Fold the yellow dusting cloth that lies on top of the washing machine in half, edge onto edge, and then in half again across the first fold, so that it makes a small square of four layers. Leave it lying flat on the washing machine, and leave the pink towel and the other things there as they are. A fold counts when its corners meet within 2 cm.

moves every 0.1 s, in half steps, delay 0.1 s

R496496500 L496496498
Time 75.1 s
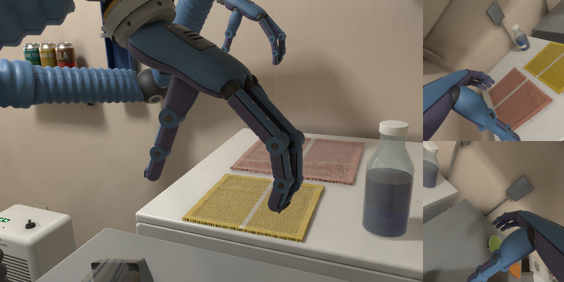C518 R498539340500600500591500458116t515473639i523611642m506611642r489611637e372529297 L520530498500600500409500542116t515527639i523389642m506389642r490388637e445558582

R496498516t500503501i500496500m500496500r500496500 L492498488t500497501i500504500m500504500r500504500
R495502540500498498500t500506502i500493500m500493500r500493500 L486504474500502500500t500494502i500507500m500507500r500507500
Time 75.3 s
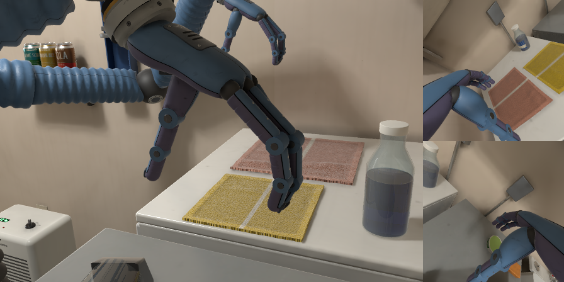C518 R498539341500600500591500458116t515474639i523610642m506610642r489611637e373529298 L520530497500600500409500541116t515526639i523390642m506390642r490389637e446558582

R491506566500496498500t500509502i500490500m500490500r500490500 L479514458498504500500t500491502i500510500m500510500r500510500
R487510586502496498500t500510501i500490500m500489500r500489500 L473522446498504500500t500490501i500511500m500511500r500511500
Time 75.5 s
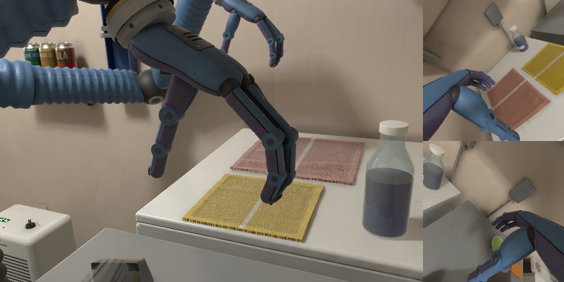C518 R497540348501600500591499460110t515479641i523604642m506604642r489605637e374530299 L518532493500600500410500543110t515521641i523396642m506396642r490395637e446559581

R485514596502494498500t500509503i500489500m500489500r500489500 L471530442498504500500t500491503i500511500m500511500r500511500
R485518596502494500500t500509501i500489500m500489500r500489500 L471534444498504498500t500491501i500511500m500511500r500511500
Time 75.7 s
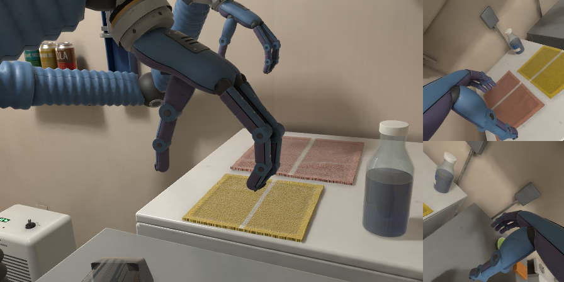C518 R496541356501600500592499461099t515484641i523599642m506599642r490599637e375530300 L516534488500600499410500544099t515516641i523402642m506401642r490401637e447560579

R485522596502494500500t500512501i500489500m500489500r500489500 L473540446498504498500t500489500i500510500m500511500r500511500
R483524596502494498500t500513500i500489500m500489500r500489500e534524534 L473544450498504500500t500487500i500511500m500511500r500511500
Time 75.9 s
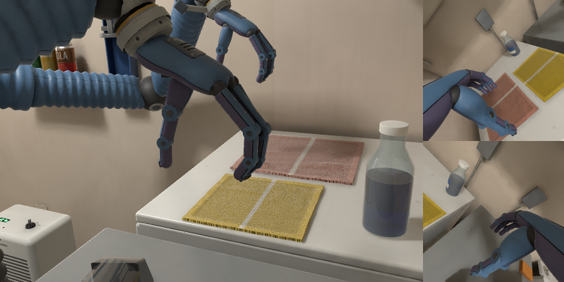C518 R495545370501600501593499463083t515492643i523590642m506590642r490590637e380532304 L512540481501600498411501545083t516508643i523410642m506410642r490410637e447565577

R483528594502496498500t500505499i500489500m500489500r500489500 L475548454498506500500t499495499i500511500m500511500r500511500
R481532592502496498500t500503500i500489500m500489500r500489500 L477550456498506500500t499496500i500511500m500511500r500511500
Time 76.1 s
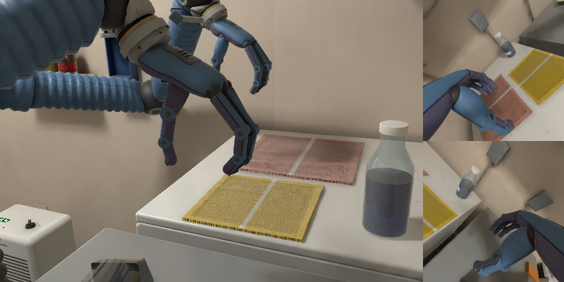C518 R494547377502600501594498465072t515498643i523584642m506585642r490585637e381533305 L511544477501600498411502547072t515503643i523415642m506415642r490415637e447566577

R481534590502494498500t500503498i500489500m500489500r500489500 L479552458498504500500t500497498i500511500m500511500r500511500
R479538590502494500500t500507499i500489500m500489500r500489500 L479556460498504500500t501493499i500511500m500511500r500511500
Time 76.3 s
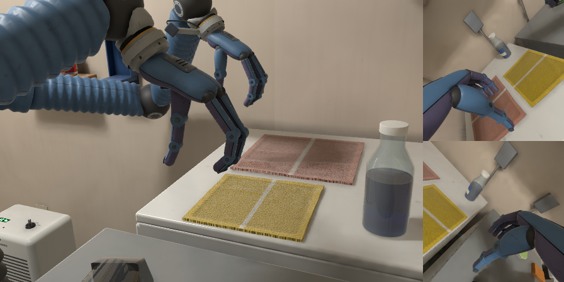C518 R492551388503600502594498466067t515496643i523577642m506578642r490578637e384535308 L509550472500600497413502548066t514504643i523422642m506422642r490422637e447569576

R479544586502494500500t500506500i500495500m500495500r500495500 L482558464498504500500t500494501i500505500m500505500r500505500
R479548584502494498500t500507501i500495500m500495500r500495500 L484560468498504500500t500492501i500505500m500505500r500505500
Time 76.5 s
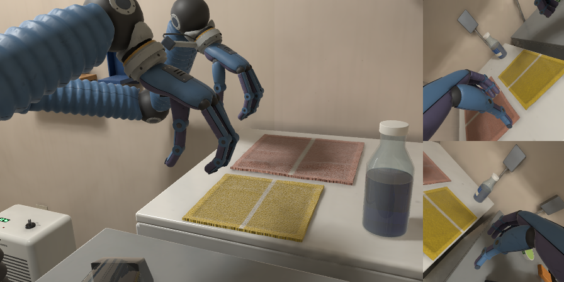C518 R490557400503600503595498469054t515501643i523570642m506570642r490570637e388538313 L506559467500600496413502550054t515499643i523430642m506430642r490429637e445575575

R481554578502496498500t500509501m500497500e526542536 L486562472498504500500t500490501i500503500m500503500
R481560574502496498500t500510501 L486562476498504500500t500489501
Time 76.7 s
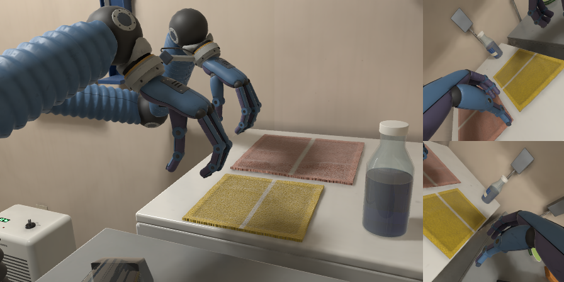C518 R488562407504600503595497470049t515505643i523569642m506569642r490569637e390540315 L505564465500600496414502551049t515495644i523431642m506431642r490430637e445576575

R483564560502496498500t500501500i500499500m500499500 L488560482498504500500t500497501i500502500
R485562544502494498500t500508501i500494499m500497499 L492552488498504500500t500489501i499507498m500504499
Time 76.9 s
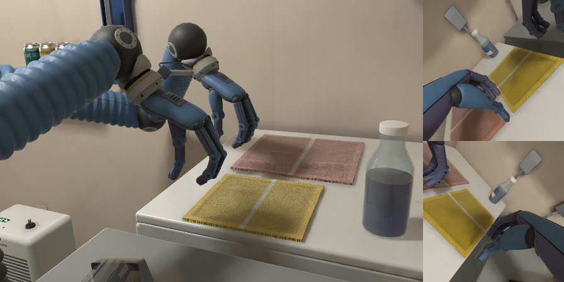C518 R487569414504600504596497472041t515511644i523567642m506567642r490568637e392544318 L504571463500600495415503552040t515488644i523433642m506433642r490432637e443580575

R490550526t500502500i500499500m500499500 L494540492498504500500t500498500i501500500m500501500
R494540512t500505500i500501500 L496528496t500497500i500501500
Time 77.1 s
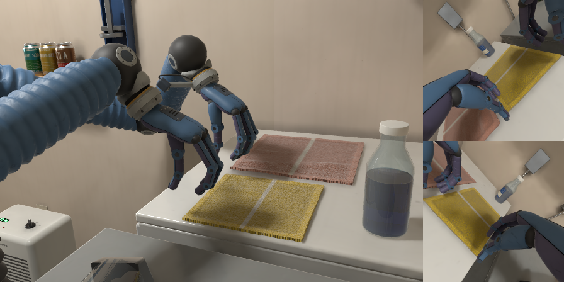C518 R485577419505600504596497474036t515514645i523564642m506566642r490568637e393550320 L504578461500600494416503554032t515483645i522437641m506435642r490432637e441584577

R496524504500498500500t500504500i499500500m501500500 L498516498i501496501m500498500
Rt500502500i500501500m500501500
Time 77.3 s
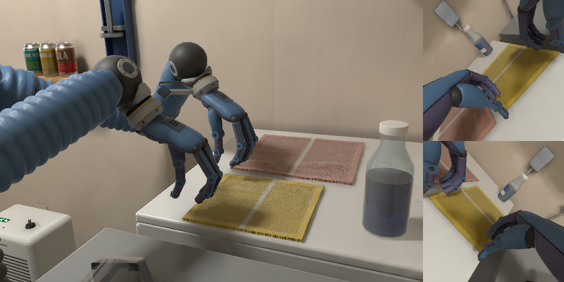C518 R485580420505600504596497474036t515515644i523566642m506566642r490568637e393551321 L503580461500600494416503554034t515484645i523435642m506434642r490432637e440584577

Ri500501500 Li500498500m500499500
L496496500
hold
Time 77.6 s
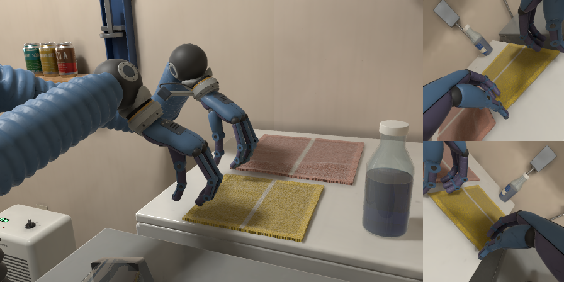C518 R485580420505600504597497475035t515516644i523566642m506567642r490568637e393551321 L504581461500600494416503554036t515484645i523433642m506433642r490432637e440585577

hold
hold
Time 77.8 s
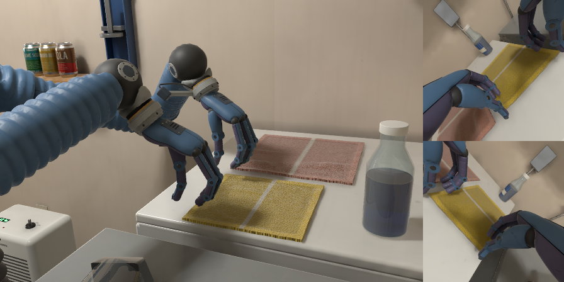C518 R485580420505600504597497475036t515516644i523567642m506567642r490568637e393551321 L503581461500600494416503554036t515484645i523433642m506433642r490432637e440585577

R496494498 L496492498
hold
R496494498
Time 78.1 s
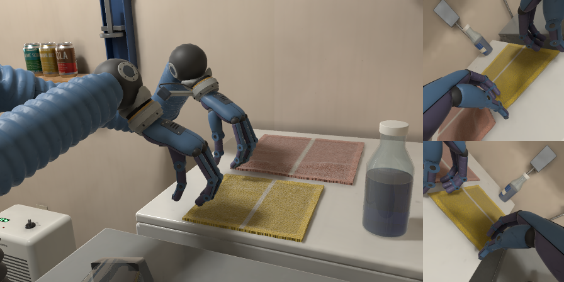C518 R485580420505600504597497474036t515516644i523567642m506567642r490568637e393551320 L503580461500600494416503554036t515484645i523433642m506433642r490432637e440585577

hold
hold
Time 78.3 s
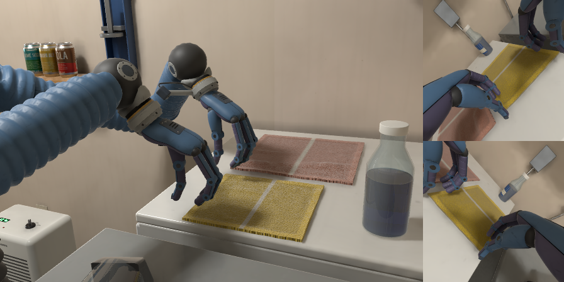C518 R485580420505600504597497474036t515516644i523567642m506567642r490568637e393551320 L503580461500600494416503554036t515484645i523433642m506433642r490432637e440584577

Le500496504
L498494498e500482512
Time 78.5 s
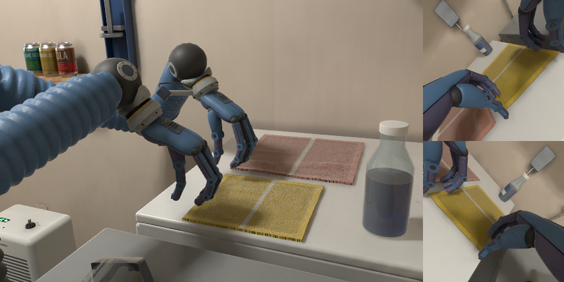C518 R485580420505600504597497474036t515516644i523567642m506567642r490568637e393551320 L503580461500600494416503554036t515484645i523433642m506433642r490432637e440584577

Le502472516
hold
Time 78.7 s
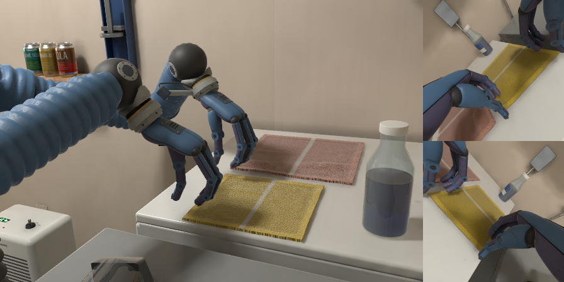C518 R485580420505600504597497474036t515516644i523567642m506567642r490568637e393551320 L503580461500600494416503554036t515484645i523433642m506433642r490432637e440580579

hold
R498496500 L498496500
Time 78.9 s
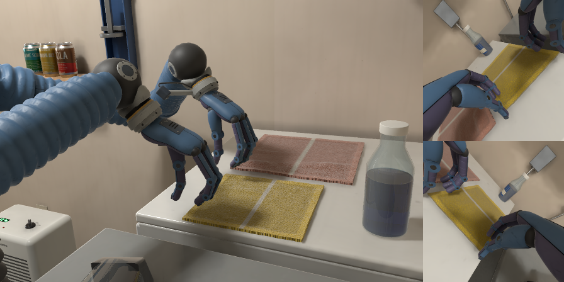C518 R485580420505600504597497474036t515516644i523567642m506567642r490568637e393551320 L503580461500600494416503554036t515484645i523433642m506433642r490432637e440580580

hold
hold
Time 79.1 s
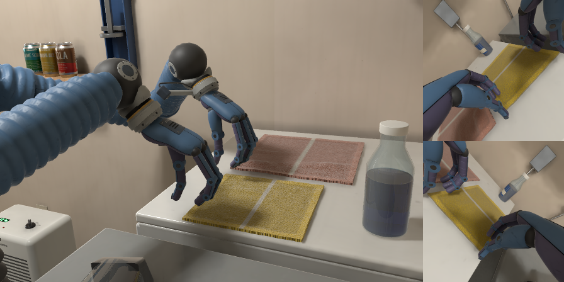C518 R485580420505600504597497475036t515516644i523567642m506567642r490568637e393551320 L503580461500600494416503554036t515484645i523433642m506433642r490432637e440580580

hold
R496506498 L496506498
R494526500 L492526498500500498500
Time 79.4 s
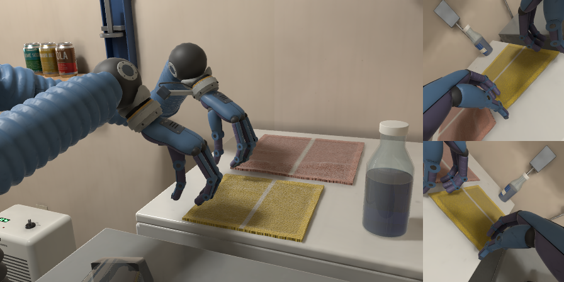C518 R485580420505600504597497475036t515516644i523567642m506567642r490568637e393551320 L503580461500600494416503554036t515484645i523433642m506433642r490432637e440580580

R494536500 L492534500
R494530500 L496522500
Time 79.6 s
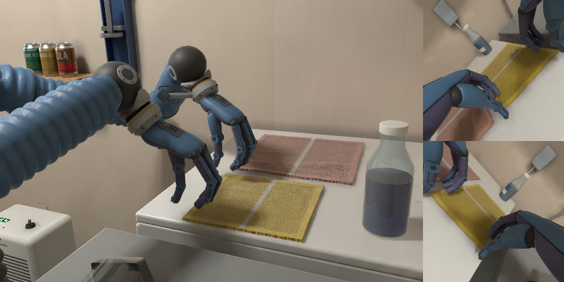C518 R485583420505600504597497475036t515516644i523567642m506567642r490568637e393552320 L503583461500600494416503554036t515484645i523433642m506433642r490432637e439581581

R496516498 L498502500
R498506498 L496494500
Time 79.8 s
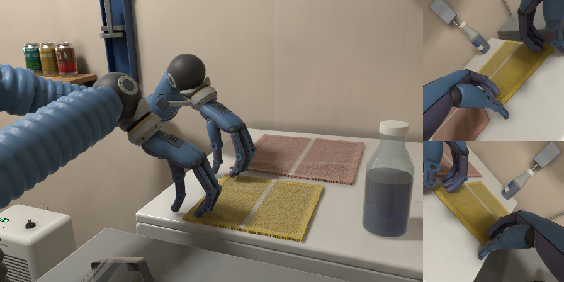C518 R484587420504600504597497475036t515516644i523567642m506567642r490568637e392554320 L503586461501600494416504554036t515484645i523433642m506433642r490432637e438582582

R498502500 L496494498
R498502500 L498498498
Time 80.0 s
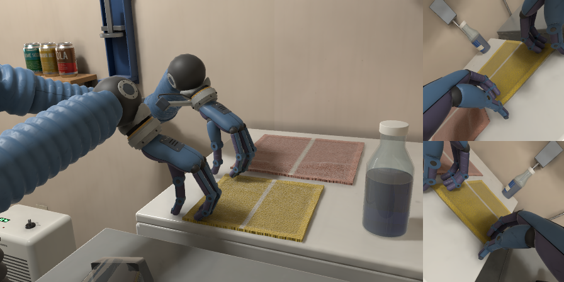C518 R484588420505600504597497475036t515516644i523567642m506567642r490568637e392555320 L503586461501600494416504554036t515484645i523433642m506433642r490432637e438582582

L498502498
R498502500
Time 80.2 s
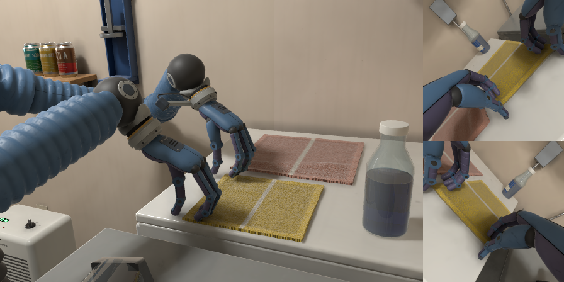C518 R484588420505600504597497475035t515516644i523567642m506567642r490568637e392555320 L503586461501600494416504554036t515484645i523433642m506433642r490432637e438582582

Rt499499500
Rm500501501 L498498500
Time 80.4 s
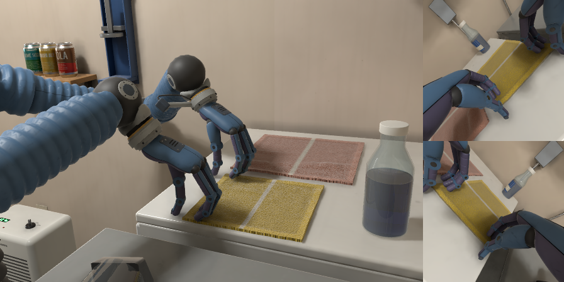C518 R484588420505600504597497475035t515516644i523567642m506566642r490568637e392555320 L503587461501600494416504554036t515484645i523433642m506433642r490432637e438582582

L498500500
hold
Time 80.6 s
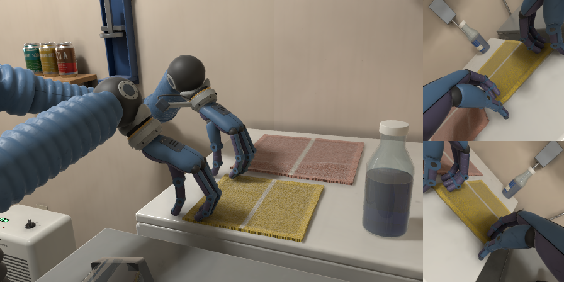C518 R484588420505600504597497474036t515516644i523567642m506566642r490568637e392555320 L503587461501600494416504554036t515484645i523433642m506433642r490432637e438582582

L498496498
R498502498
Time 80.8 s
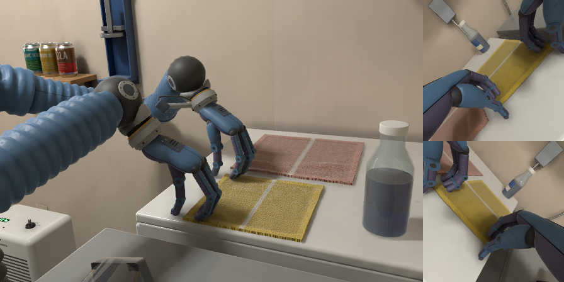C518 R484588420505600504597497474036t515516644i523567642m506566642r490568637e392555320 L503587461501600494416504554036t515484645i523433642m506433642r490432637e438582582

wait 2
Ri501500501m501502501 L498498498
Rt501500500 L498500498
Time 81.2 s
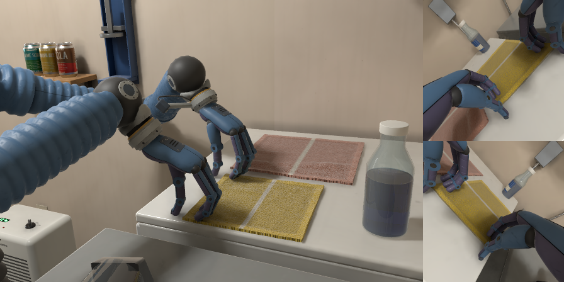C518 R484588420505600504597497474036t515516644i523567642m506566642r490568637e392555320 L503587461501600494416504554036t515484645i523433642m506433642r490432637e438582582

hold
Ri500501500 L498498500
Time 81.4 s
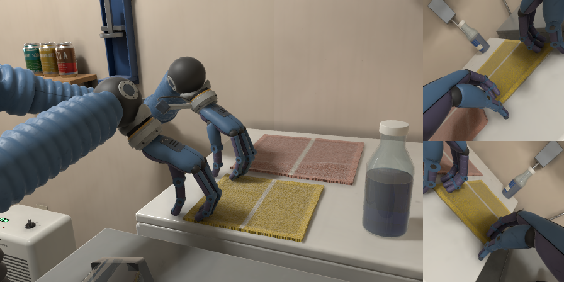C518 R484588420505600504597497474036t515516644i524566643m507566642r490568637e392555320 L503588461501600494416504554036t515484645i523433642m506433642r490432637e438582582

Rm500502502 L498500500
hold
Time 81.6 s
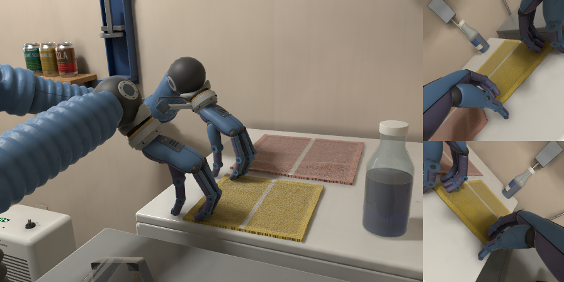C518 R484588420505600504597496474036t515516644i523566642m507566642r490568637e392555320 L503588461501600494416504554036t515484645i523433642m506433642r490432637e438582582

Rt499500500m499502502
Rm499503501 Lt500500499
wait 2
Rt500504500i500496500m500496500r500497500 Lt500498500i500503500m500503500r500503500
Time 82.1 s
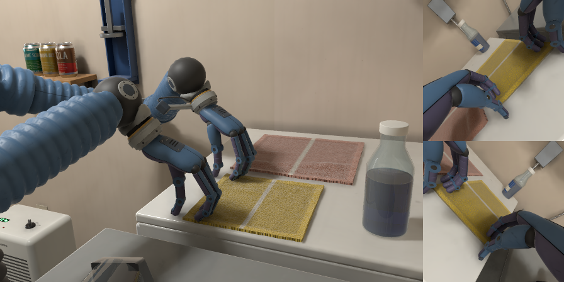C518 R484588420505600504597496475036t515516644i523567642m506567642r490568637e392555320 L503588461501600494416504554035t515483644i523433642m506433642r490432637e437583582

Rt500505500i500495500m500495500r500495500 Lt500495500i500504500m500504500r500505500
Rt500505500i500494500r500495500 Li500504500m500504500r500505500
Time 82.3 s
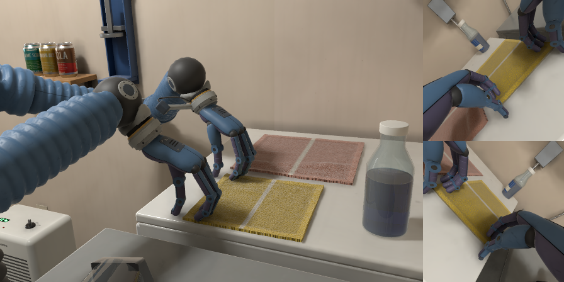C518 R484588420505600504597496475031t515517644i523564642m506564642r490565637e392555320 L503588461501600494416504554031t515482644i523435642m506435642r490435637e437583582

Rt500505500i500495500m500495500r500495500 Lt500495500i500504500m500504500r500505500
Rt500505500i500495500m500496500r500495500 Lt500495500i500504500m500504500r500505500
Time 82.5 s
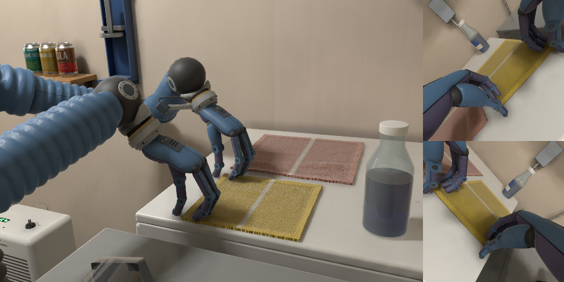C518 R484588420505600504597496475027t515519644i523561642m506561642r490562637e392555320 L503588461501600494416504554026t515479644i523437642m506437642r490438637e437583582

Rt500505500i500495500m500496501r500495500 Lt500495500i500504500m500504500r500505500
Rt500505500i500495500m500496501r500495500 Lt500495500i500505501m500504501r500505500
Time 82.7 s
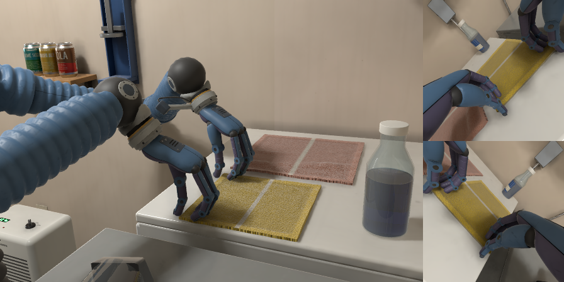C518 R484588420505600504597496475023t515521644i523558642m506559641r490560637e392555320 L503588461501600494416504554023t515477644i523439642m506440642r490440637e437583582

Rt500505500i500495500m500496501r500495500 Lt500495500m500504501r500505500
Rt500505500i500495500m500495500r500495500 Lt500495500i500505500m500504501r500505500
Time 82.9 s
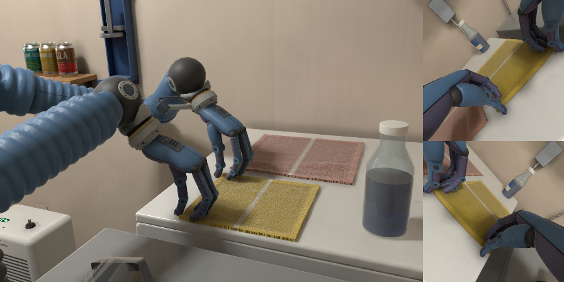C518 R484588420505600504597496475017t515523644i523555642m506556642r490556637e392555320 L503588461501600494416504554017t515474644i523443643m506442642r490444637e437583582

Rt500505500i500495500m500495500r500495500 Lt500495500i500507500m500505500r500505500
Rt500505500i500494500m500495500r500495500 Lm500506500r500505500
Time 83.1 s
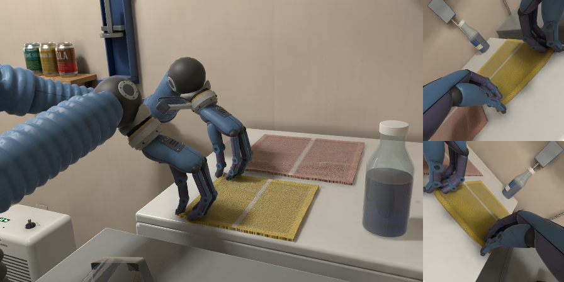C518 R484588420505600504597496475013t515525644i523553642m506553642r490554637e392555320 L503588461501600494416504554013t515472644i523444643m506444642r490446637e437583582

Rt500505500i500495500m500496501r500495500 Lt500496500i500506500m500506500r500505500
Rt500505500i500495500m500496501r500495500 Lt500496499i500507499m500505500r500505500
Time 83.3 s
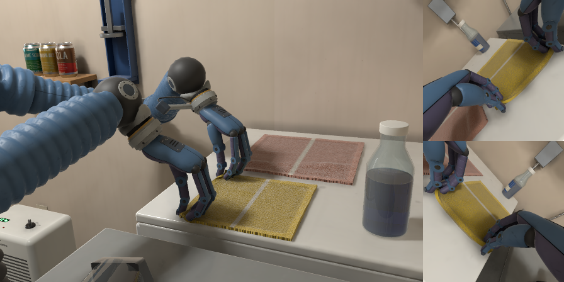C518 R484588420505600504597496475007t515527644i523548642m506549642r490550638e392555320 L503588461501600494416504554006t515470644i523449643m506449642r490450638e437583582

Rt500505500i500495500m500496501r500495500 Li500507499m500505500r500505500
Ri500494500m500495501r500495500 Lt500496499i499507499m500505499r500505500
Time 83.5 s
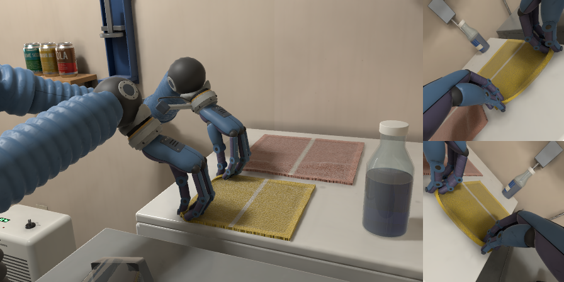C518 R485588420505600504597496475004t515528644i523547642m506548642r490547638e392555320 L503588461501600494416504554003t515469644i524452643m506451642r490453638e437583582

Rt500505500m500495500r500495500 Lt500495499i499507499m500505499r500505500
Rt500502500i499498499m500499500 Lt499500500i499502499m500506500
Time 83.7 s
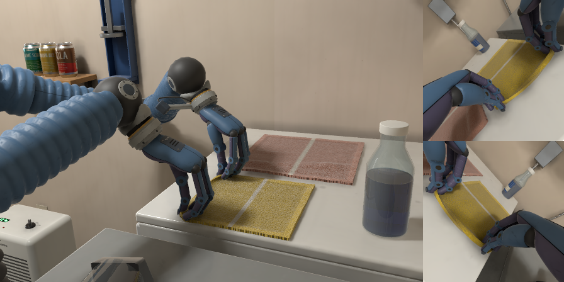C518 R485588420505600504597496474002t515527644i524544643m506545643r490543638e392555320 L503588461501600494416504554000t515469644i524454643m506452642r490457638e437583582

Rt501508500i498496498m500498499 Lm500503500
Rt501513499i498494496m500497498 Lt500494500i498505498m500502499
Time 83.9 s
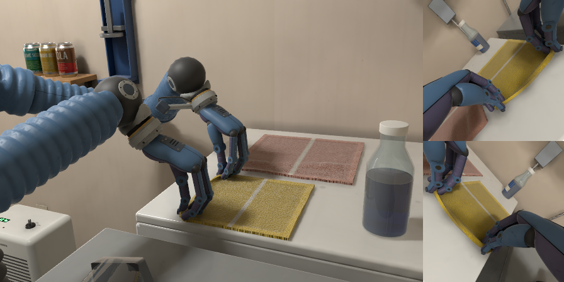C518 R485588420505600504597496475001t515529644i524544642m506545642r490542638e392555320 L503588461501600494416504554001t515470644i524455643m506454643r490458638e437583582

Rt501515499i498493496 Lt500488499i498508497m500502498
Lt501484499i498509496
Lt501485499m499503498
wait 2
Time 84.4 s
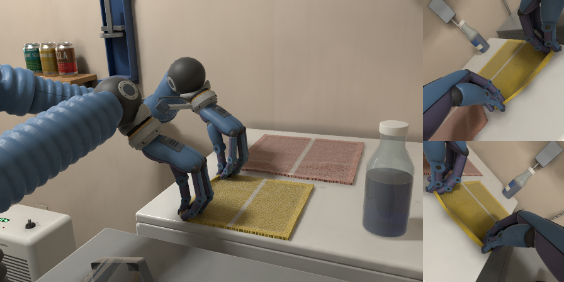C518 R484588420505600504597496474001t515529644i524544642m507546642r490542638e392555320 L503588461501600494416504554000t515469644i524456642m506453642r490458638e437583582

R498496498 L500492498
R502482496 L504478496
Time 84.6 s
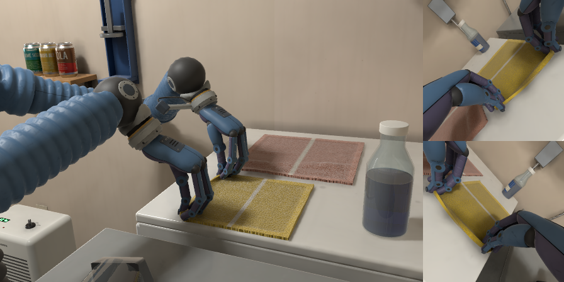C518 R484588420505600504597497475001t515529644i524544642m507546642r490542638e392555320 L503587461501600494416504554000t515468644i524456642m506453642r490458638e438583582

R508466494500500496500 L508462496498500498500
R512448492498500490500i497492497m499496498 L512448494494500494500
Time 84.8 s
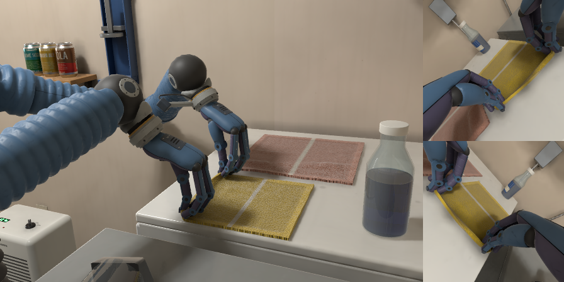C518 R485586419505600504597496474000t515530644i524544642m507546642r490542638e392554320 L504585461501600494416504554000t515468644i524456642m505453642r490458638e438582581

R510454494498500490500 L510454494494500492500
R504474498 L502476496
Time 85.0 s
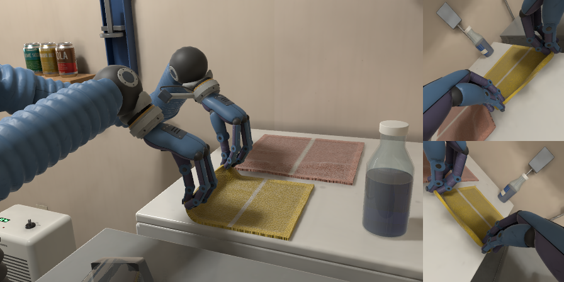C518 R487580419509600503596492475000t514530644i523544643m506546642r490542638e392550320 L506579460504599491416508554000t514468644i524456642m505453642r490458638e440581580

L498494498
hold
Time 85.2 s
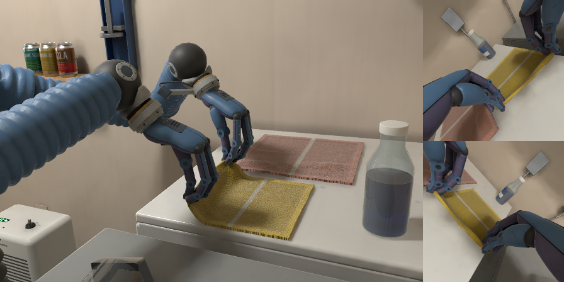C518 R488579419510599503596491475000t514530644i523544643m506546642r490542638e393550320 L506578460504599491416509554000t514468644i524456642m505453642r490458638e440581580

hold
R496496498
R500490496500500498500 L502488498500500498500
